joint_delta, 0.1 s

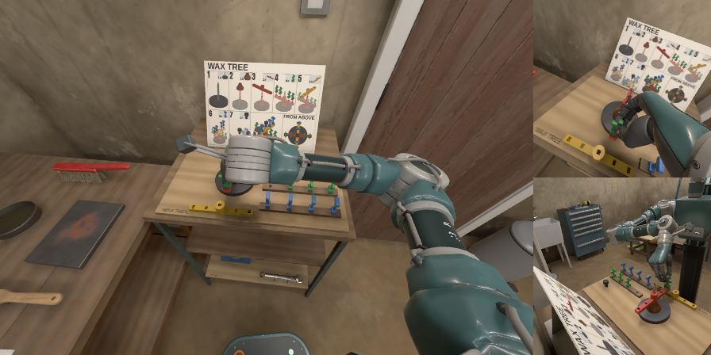R joints 73 27 -73 124 39 -92 100, 488 72 987, 10 36 -93, 99 -13 6, 3, tips 15 39 123, 23 57 124, 6 56 124, -11 42 56, -22 42 51. Torso joints 657. Camera 132 -8 1376, 66 -5 -75, -8 -100 0

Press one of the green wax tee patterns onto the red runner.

R495503496499494509502497t502517493i499493498m499492496r500500500l501499500
